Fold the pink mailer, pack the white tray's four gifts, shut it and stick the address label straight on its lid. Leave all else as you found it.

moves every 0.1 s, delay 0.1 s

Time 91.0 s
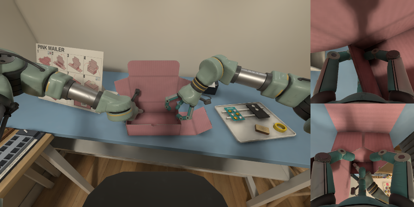C541 R519602351452588502456478413040t500473630i523514631m474515632e604554309 L468616365498575566600500503005t500512631i507494630m494493630e409536318 E500541

L499507500
L499509500i499503500
L499510500t500499500
L499511500m499503499
L499513500
L499514500
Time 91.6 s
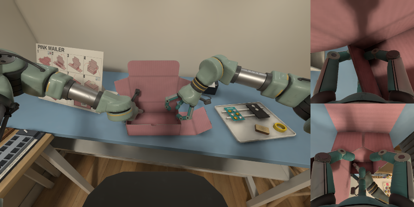C541 R519602351452588502456478413040t500473630i523514631m474515632e604554309 L468616365498575566600500503005t500512631i507493630m494493631e409536318 E500541

hold
hold
hold
L499512501
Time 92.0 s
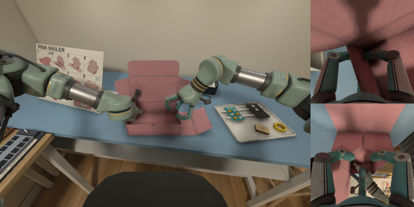C541 R519602351452588502457478413040t500472630i523514631m474515632e604554309 L469617365498576565600500503005t500512631i507493630m493493631e409537319 E500541

hold
hold
hold
Ri504501502m499501501 L499510501504501501500t500495497i494506495m505506495
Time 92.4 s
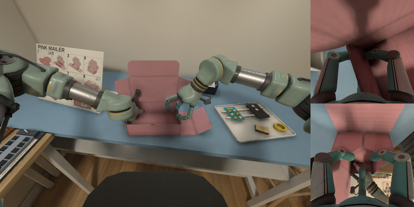C541 R519602352452588502456478413040t500472630i523514631m474515632e604554309 L469617365498577564600500503006t500512631i507493630m493493631e409537319 E500541

R499507498t500496503i506502503m498502502 L499507501504502502500t500489492i488510488m512510488
R499496498t500494505i507503505m496502504 L499505500504502503500t500486489i483513482m517513482
R501484498498499501500t500493505i508503505m496502503 L500502500504502503500t500486489i483513483
R513476497502495500500t500493505i508504505 L500500500504502503500t500484489i482513483m517513482
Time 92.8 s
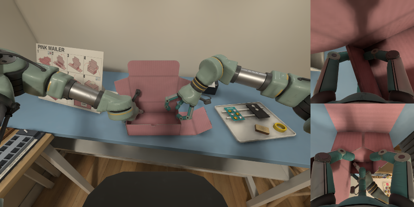C541 R519602351452588501456478413043t500472631i524515632m472516634e604554309 L469616365497577564600502502004t500512631i506493630m494493630e410536318 E500541

R527472497507489499500t500495503 L500498500504502503500
R539477495510484497500t500499501i501501501 L500499499
R544483495512482496500 L500501499
R544488494512481496500
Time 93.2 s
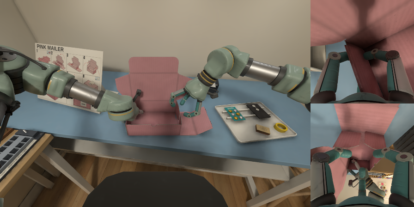C542 R526594349453588501465483408055t500465636i531518637m470517636e608549304 L468616364496576565600505500003t500511631i505493631m494493631e411535317 E500541

R543490495512481496500
R540492496512481496500
R538495496511481496500
R532500497510480496500
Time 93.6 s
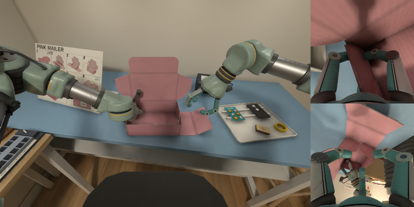C542 R541591348457590504486497401054t500465636i531518637m470517636e616546297 L468616364496576565600505500003t500511631i505493631m494493631e411535318 E500541

R525505498509479496500
R518509500508478496500
R514513501507478496500
R511515501507478496500
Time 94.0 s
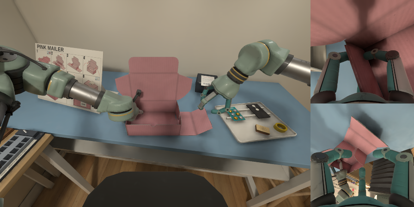C542 R551592347460591504510509401054t500465636i531518637m470517636e620546292 L468616364496576565600505500003t500511631i505493631m494493631e411535318 E500541

R509517500506479496500
R508517501506479496500
R507516501506480496500e497500503
R504511501504485497500 Le504501502
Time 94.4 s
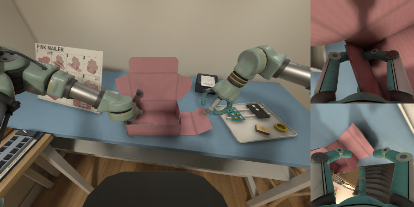C542 R555598348463593501534515407054t500465636i531518637m470517636e620547292 L468616364496576565600505500003t500511631i505493631m494493631e411535318 E500541

hold
R500500499
hold
hold
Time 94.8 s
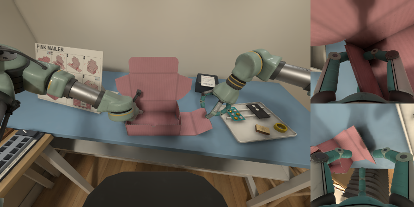C542 R556601348466594500547517413054t500465636i531518637m470517636e620546293 L468616364496576565600505500003t500511631i505493631m494493631e411534318 E500541

R499499499
R498507499
R495521498
R490533497501501500500
R483538497
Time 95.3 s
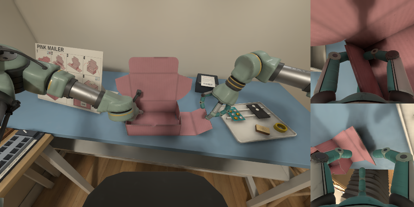C542 R556604348466594500547517413054t500465636i531518637m470517636e620547293 L468616364496576565600505500003t500511631i505493631m494493631e411534318 E500541

R474531498
R464519499
R461501498501500502500
R465482498504500506500
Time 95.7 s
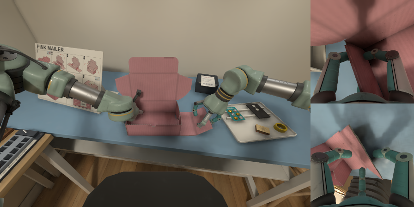C542 R549615348466594500546517413054t500465636i531518637m470517636e617553296 L468616364496576565600505500003t500511631i505493631m494493631e411534318 E500541

R473469497507500507500
R476461497510500507500i500499500 Li483514481m518513481
R473461497512500501500
R467465498512501494500i499499499
